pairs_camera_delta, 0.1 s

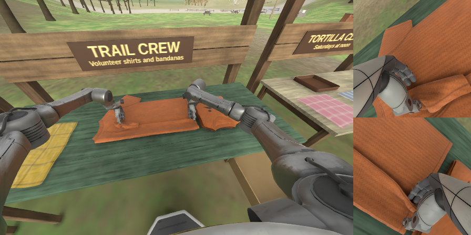R 112 4 835, 11 97 21, -17 -19 97, 44, tips 14 20 134, 25 81 136, 6 81 135, -11 82 131. L -383 18 824, 7 89 45, 19 43 -88, 44, tips 14 -20 134, 25 -81 135, 7 -81 135, -11 -82 131. Base. Head -12 45. Camera 1445, 0 -70 -71

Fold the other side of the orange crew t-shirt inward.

R: position x=-3 y=-12 z=+6 rotation rx=+4.1 ry=-0.7 rz=+0.7 grip=-1 thumb thumb_x=+0 thumb_y=+0 thumb_z=+0 index index_x=-1 index_y=+1 index_z=+0 middle middle_x=+0 middle_y=+0 middle_z=+0 ring ring_x=+0 ring_y=+0 ring_z=+0 | L: position x=-3 y=-12 z=+3 rotation rx=+4.0 ry=-0.7 rz=+0.7 grip=-1 thumb thumb_x=+0 thumb_y=+1 thumb_z=+0 index index_x=+0 index_y=+0 index_z=+0 middle middle_x=+0 middle_y=+0 middle_z=+0 ring ring_x=+0 ring_y=+0 ring_z=+0 | base forward=+0 left=+0 turn_left=+0.0 | head pan=-0.1 tilt=-0.1
